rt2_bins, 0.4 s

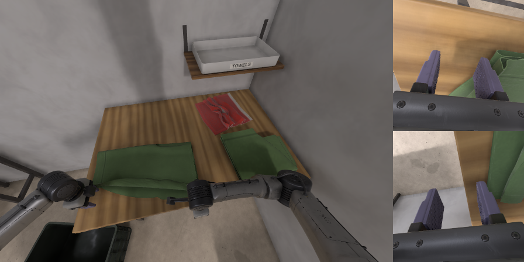R 336 -42 25, 0 0 -100, 100 1 0, 50. L 446 390 31, 0 0 -100, 100 1 0, 50. Base. Camera 233 -14 664, 59 -11 -80, -19 -98 0

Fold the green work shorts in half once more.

0 129 129 138 128 128 128 120 128 125 139 128 128 128 119 128 128 128
